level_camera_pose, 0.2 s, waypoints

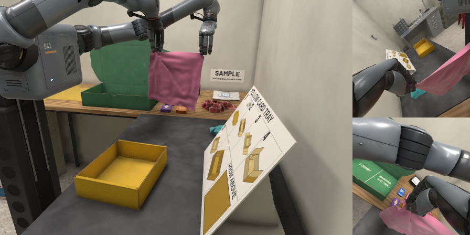R -104 99 1168, -1 100 1, 20 0 98, 0, tips 16 37 124, 24 50 124, 6 52 125, -13 47 121. L 124 104 1120, 0 100 0, 20 0 98, 0, tips 14 -41 124, 24 -52 126, 6 -50 124, -13 -47 121. Base. Camera 444, 0 35 93, 100 -1 0
R474525542499600501520500598000t500500500i500500500m500500500r500500500 L531526530500600500520500598000t500500500i500500500m500500500r500500500 B500500500

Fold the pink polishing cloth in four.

Rt502519492i499491496m500494497 Lt503486495i499511496m500502499
